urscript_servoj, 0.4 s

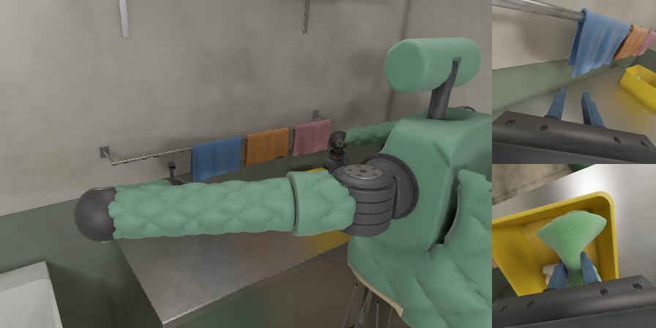R joints 80 74 -98 117 79 -76 -124, 646 -440 192, 0 0 -100, 19 98 0, 24. L joints 88 57 -110 103 43 2 39, 887 207 279, 61 -71 -34, -76 -65 0, 30. Torso joints 921. Base. Camera -270 881 948, 70 -59 -40, -64 -77 3
servoj([1.4048, 1.2956, -1.7027, 2.0498, 1.3789, -1.3206, -2.1648]) # right
rq_move(200) # right
servoj([1.5284, 0.9930, -1.9121, 1.8024, 0.7536, 0.0300, 0.6741]) # left
rq_move(187) # left
set_torso([0.921])
set_base([0.000, 0.000, 0.0000])

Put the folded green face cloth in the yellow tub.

servoj([1.3316, 1.3299, -1.7177, 1.9883, 1.3428, -1.2361, -2.2458]) # right
rq_move(210) # right
servoj([1.5289, 0.9917, -1.9140, 1.7998, 0.7544, 0.0321, 0.6753]) # left
set_base([0.000, 0.000, 0.0001])
